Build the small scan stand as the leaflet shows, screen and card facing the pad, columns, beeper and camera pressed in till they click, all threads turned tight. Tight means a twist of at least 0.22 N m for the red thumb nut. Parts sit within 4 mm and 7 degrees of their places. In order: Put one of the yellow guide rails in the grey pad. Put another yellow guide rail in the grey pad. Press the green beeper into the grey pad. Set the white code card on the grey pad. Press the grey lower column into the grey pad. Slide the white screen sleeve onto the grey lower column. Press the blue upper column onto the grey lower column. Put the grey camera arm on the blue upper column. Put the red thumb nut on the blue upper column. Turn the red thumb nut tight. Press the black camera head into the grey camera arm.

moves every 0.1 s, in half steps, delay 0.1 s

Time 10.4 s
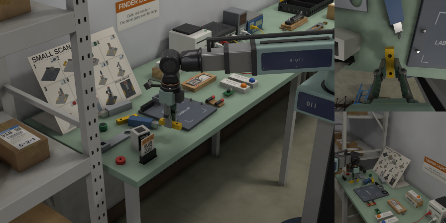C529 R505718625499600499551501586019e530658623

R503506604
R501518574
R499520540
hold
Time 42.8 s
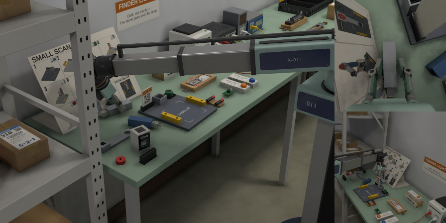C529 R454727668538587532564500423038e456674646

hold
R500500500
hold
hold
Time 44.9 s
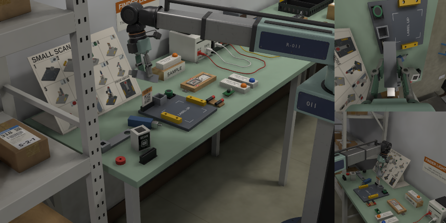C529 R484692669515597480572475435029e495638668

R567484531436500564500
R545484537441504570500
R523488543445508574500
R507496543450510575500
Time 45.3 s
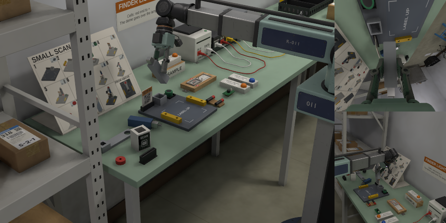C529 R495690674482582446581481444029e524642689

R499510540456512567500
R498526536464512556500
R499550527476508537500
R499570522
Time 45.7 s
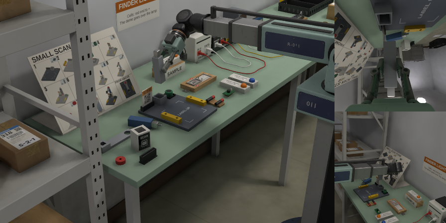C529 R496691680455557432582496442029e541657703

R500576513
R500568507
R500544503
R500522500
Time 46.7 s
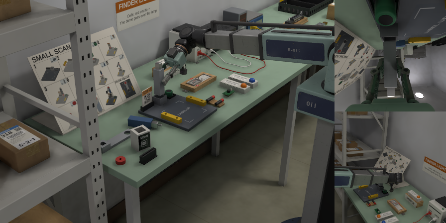C529 R495706683449550430581500441029e543673706

R502520501499500502500
R500520500
R501524498
R500526500
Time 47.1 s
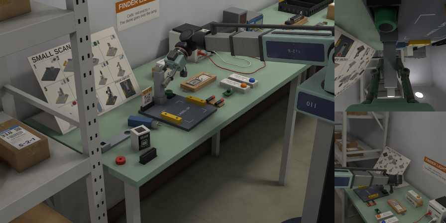C529 R496709683449549430581500441029e543675707

R500530500
R500530500
R500530500501500498500
R500528497504500498500
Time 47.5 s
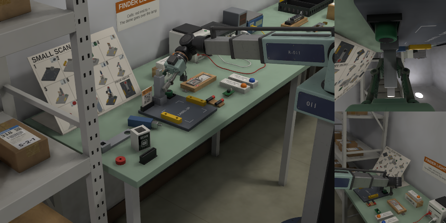C529 R496713683448549430581500441029e543679707

R500526497505500496500
R500526497505500496500
R498528499
hold
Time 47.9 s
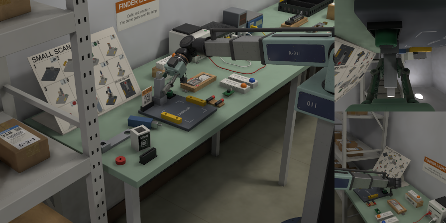C529 R496715683448549430580501441029e543681706

hold
R498518499504500495500
R498510499502500497500
R500504500501500498500
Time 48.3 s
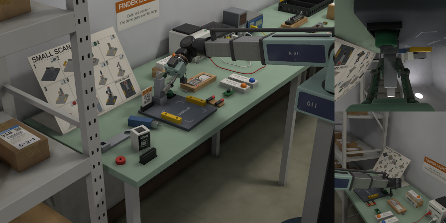C529 R496715683448549430580501441029e543682707

R500500500
R500496500502500501500
R502494501
hold
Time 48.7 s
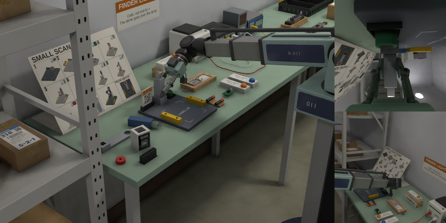C529 R496715683448549430580501440029e543681706

hold
R502496501502500501511
hold
hold
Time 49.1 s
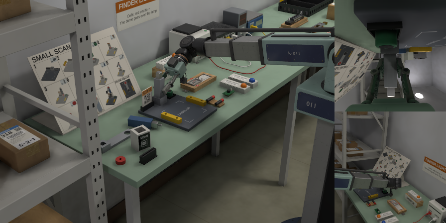C529 R496715683448549430580501440029e544681706

hold
R500502500500500500500
hold
R503488502
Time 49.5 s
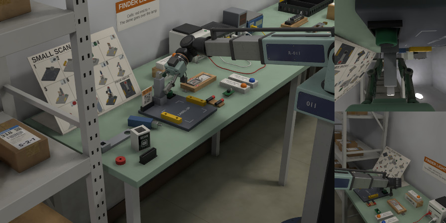C529 R496715683448549430580501440040e544681706

R507468508
R512438514
R515412519
R511394511
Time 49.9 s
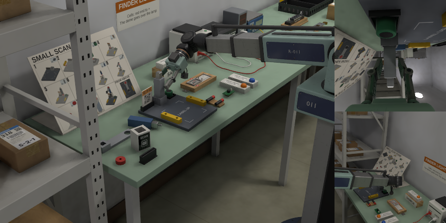C529 R497709684448549430580501441040e545677707

R505386491
R493404457506502492503
R484440419517504478500
R476480390530508465507
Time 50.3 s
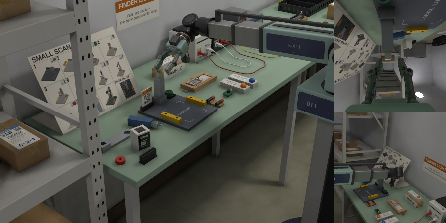C529 R497691682449552432580500440040e546662706

R469508373535510458500
R467522369536512460500
R467526366535512461503
R467528366536512462506
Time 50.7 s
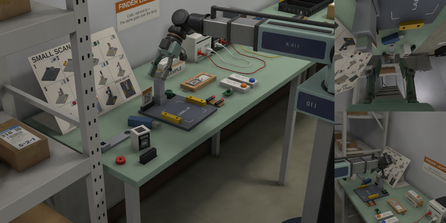C529 R493692661460574446576494435050e538650683

R467526366535512464500
R467526366535512464503
R468526367537514465500
R467526366537514465500
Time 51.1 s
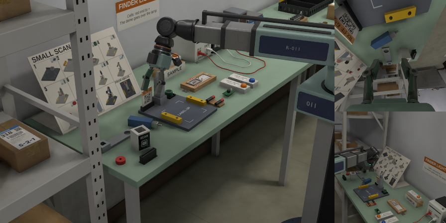C529 R487697639474590466570493429056e527646655

R467526366537514468500
R469526373537514468506
R473526384539514469500
R478530405532512474500
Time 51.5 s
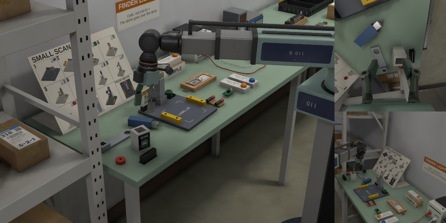C529 R483701620489598485564496423063e514645626

R484534429519508485500
R490532457
R496522479
hold
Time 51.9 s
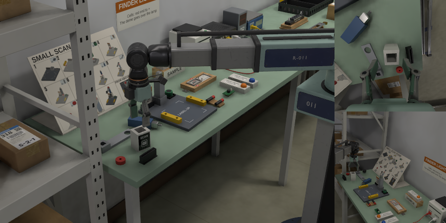C529 R480706606500600500559500419062e505649607

R498502499500500500500
R500500500
hold
R500502500
R500514500
R500530500
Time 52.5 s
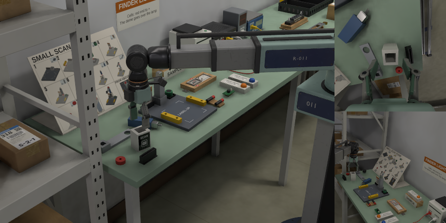C529 R479707605500600500559500419062e505650606

R500548500
R500558500498498499500
R500558500
R500548500
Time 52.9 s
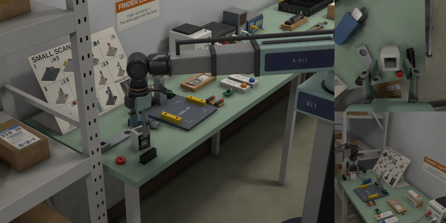C529 R479715605500600500560500420062e505655606

R500530500
hold
R500504500
R500502500500500500460
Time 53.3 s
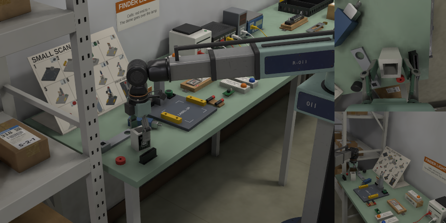C529 R479720605500600500560500420062e504660606

R501500498500500500460
R500500500500500500460
R500500500500500500460
R500502500500500500490
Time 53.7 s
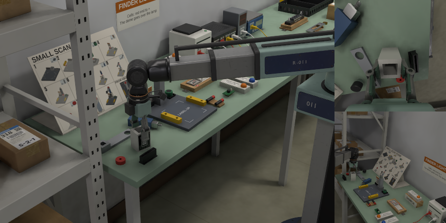C529 R479720605500600500560500420045e504660606

R500500500500500500490
R500500500500500500490
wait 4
R500482500
R500462503
R503440512
R506430525
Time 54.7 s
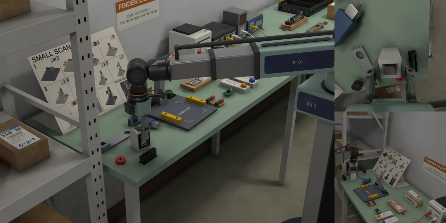C529 R479719605500600500560500420045e504659606

R511432549500496500500
R515436569500492500500
R518440592500488500500
R519438606500486500500
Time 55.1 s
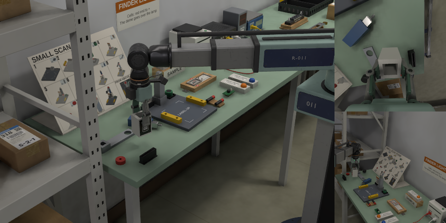C529 R481707612500600499561500421045e506649612

R521438614501486498500
R522438615501486498500
R524440617501486498500
R524440617500486500500
